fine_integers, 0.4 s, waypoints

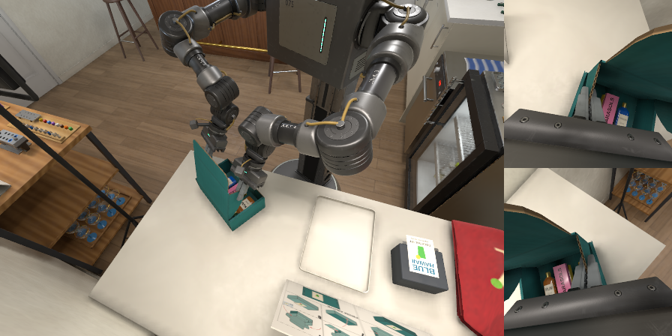R 564 -64 171, 56 -8 -82, -18 -98 -3, 2. L 572 148 171, 56 2 -83, 7 -100 3, 2. Base. Camera 754 509 852, -34 -49 -80, -75 65 -8
56356,-6428,17150,29633,-2743,9230,205,57249,14847,17096,29940,1211,9188,205,0,0,0

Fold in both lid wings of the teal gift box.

54370,-6398,15273,28396,-2395,12637,22,55284,14944,15379,28591,936,12480,0,-11,1,2
